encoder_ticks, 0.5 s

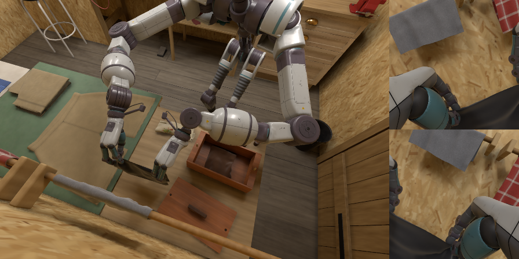R joints 99 37 -71 91 39 -38 49, 939 -33 964, 37 32 -87, 84 28 46, 0, tips 17 55 150, 32 63 154, 5 70 154. L joints 95 41 -69 106 11 -76 84, 886 137 961, 49 -3 -87, -84 -28 -46, 0, tips 22 -54 151, 30 -73 154, 6 -68 152. Torso joints 397. Camera 974 356 1690, -40 -27 -88, -59 81 2
3175,2469,1243,3083,2487,1618,2606,0,17,55,150,32,63,154,5,70,154,3123,2511,1264,3259,2174,1185,3000,0,22,-54,151,30,-73,154,6,-68,152,397

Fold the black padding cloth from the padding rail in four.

3190,2411,1225,2965,2493,1687,2578,0,25,82,138,28,44,144,6,60,149,3126,2486,1263,3160,2153,1262,2989,0,25,-81,138,29,-51,145,7,-63,150,397
